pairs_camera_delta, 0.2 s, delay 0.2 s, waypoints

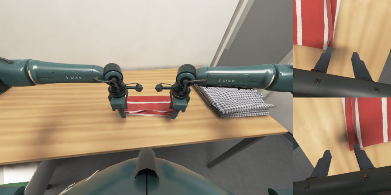R 126 69 495, -4 69 72, 3 -72 69, 51. L -108 68 497, 4 71 71, -3 71 -70, 44. Base. Head 0 43. Camera 1284, 0 -73 -68

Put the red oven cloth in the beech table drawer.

R: position x=+3 y=-10 z=+30 rotation rx=-0.5 ry=-1.1 rz=-0.6 | L: position x=+1 y=-10 z=+31 rotation rx=-0.7 ry=-1.4 rz=-0.6
